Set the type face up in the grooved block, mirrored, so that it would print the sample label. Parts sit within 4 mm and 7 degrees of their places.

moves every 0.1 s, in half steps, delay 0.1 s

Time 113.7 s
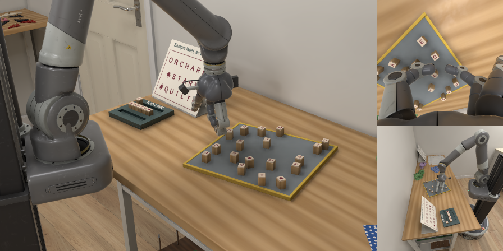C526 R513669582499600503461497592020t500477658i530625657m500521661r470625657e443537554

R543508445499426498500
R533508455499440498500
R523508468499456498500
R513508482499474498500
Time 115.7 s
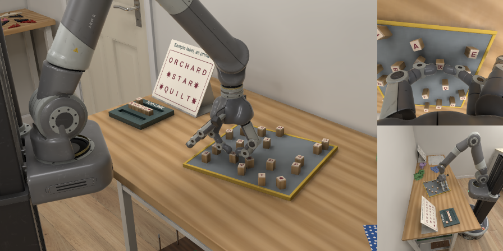C526 R522680569501600499417501555011t500481658i530625657m500516660r470625657e454541554

Rt500502497i500494505m500494496r500493506
Rt500504497i500493506m500493496
R500498500i500493506m500494497r500492506
R500490500t500505498i500492506m500493497r500492506
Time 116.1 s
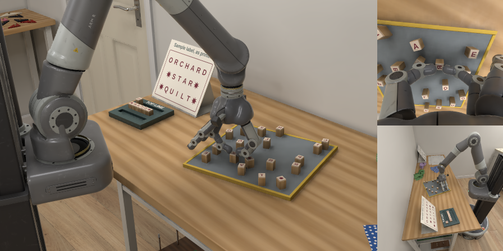C526 R522681569501600499417501555011t500480657i530619662m500515659r470619662e454541554

R500478500i500492506r500492506
R500462500504500505500i500492506r500492505
R498454501506500508500i500492505r500492505
R493464511503496507500i500494504r500492505
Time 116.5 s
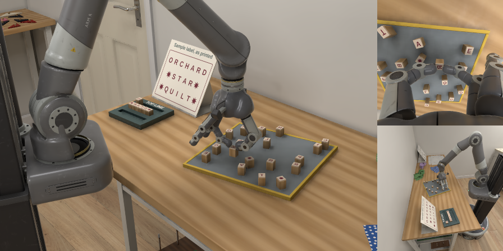C526 R522673569498600502417497555011t500480658i530609670m500515660r470607670e450539551

R481480528501490504500i500497502r500492505
R463488556501478504500i500497502
R444488578502468503500i500498501
R433490595501462502500i500499500e469494519
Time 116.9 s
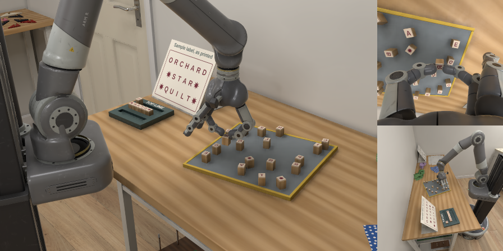C526 R514669580495600503409494541011t500480658i530604673m500515660r470600675e446538551

R428494601501460504500
R426498606501458504500i500498501
R427500604501458504500i500496502
R426500606501458504500
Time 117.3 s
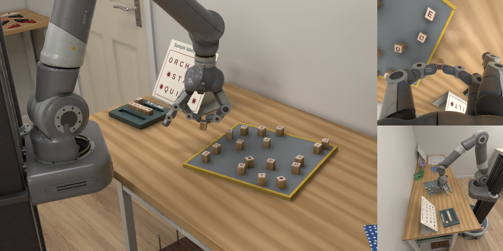C526 R498668604492600500401492510011t500480658i530602673m500515660r470600675e442538557

R427500607501460504500
R426500606501460504500i500497501
R426500606501458504500
R426500606501458504500i500497501
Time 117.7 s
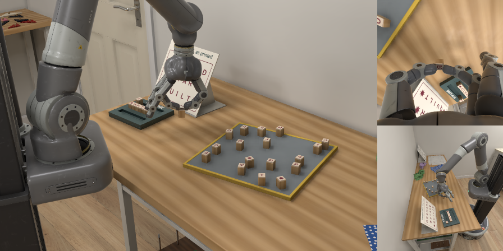C526 R481668627490599497403489478011t500480658i530598675m500515660r470600675e442540566

R426500606501460504500i500496501e501522556
R427500604501458504500e500526561
R426500606500458503500
R431502599500462503500
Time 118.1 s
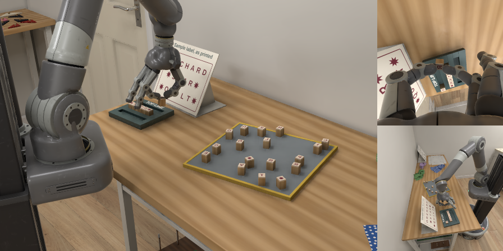C526 R465668651489599492415486449011t500480658i530594676m500515660r470600675e443546579

R436506592500464503500
R449510571500472503500
R465512549500482503500
R481512528501490502500
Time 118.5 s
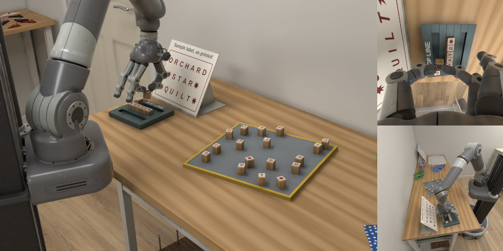C526 R454670666489599488428484432011t500480658i530594676m500515660r470600675e443552589

R493512511503496500500
R497506502
R500502500500500500500
hold
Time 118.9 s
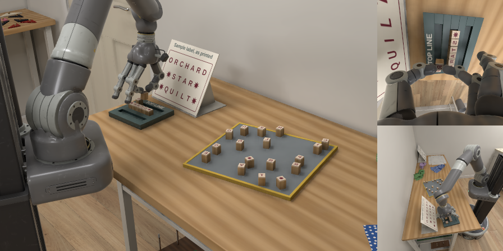C526 R452672669489599489430484430011t500480658i530594676m500515660r470600675e444555592

hold
R493514508
R485526517
R488528514
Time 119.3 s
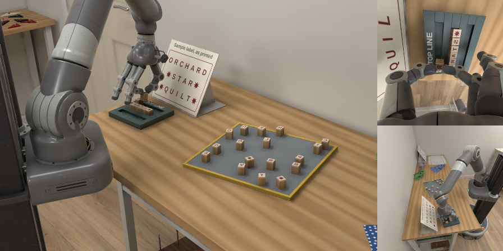C526 R451675671489599488430484430011t500480658i530594676m500515660r470600675e444557595

R497520505
R500512500
R501506502
R502502503
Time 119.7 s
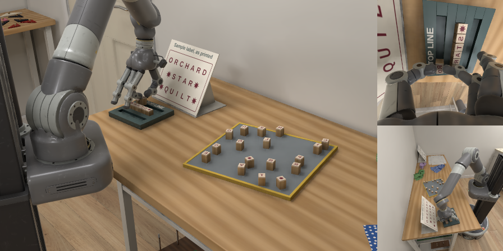C526 R450678672489599488430484430011t500480658i530594676m500515660r470600675e444559597

R503500500503500498500
R499504498509500493500
R495508497513500487500
R495508497511500488500e476482489
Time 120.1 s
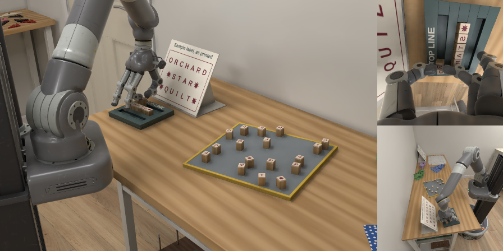C526 R450679672492599493430490429011t500480658i530594676m500515659r470600675e444557596

R496510498e485492497
hold
hold
hold
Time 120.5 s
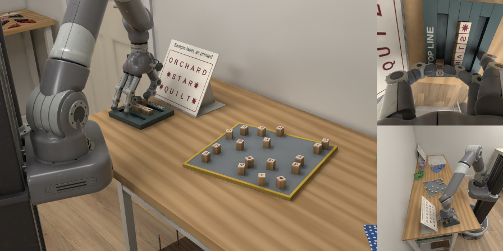C526 R449680672496600496430495429011t500481658i530594676m500515660r470600675e440555594

Rt500502499m500496499
Rt500501500m500499500
Rt500498500m500502500
Rt500497500m500503500
Rt500496500m500504500
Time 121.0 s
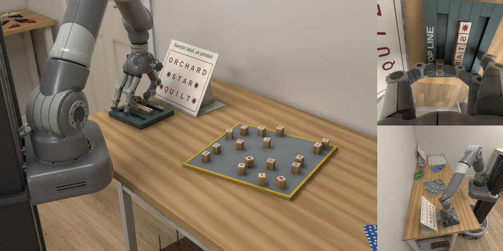C526 R449681672496600496430495429014t500479658i530594676m500517660r470600675e440555594

Ri500502499r500502499
Rt500499500i500514493m500502500r500512493
Ri500517491r500514491
R500492500i500520488m500501500r500513491
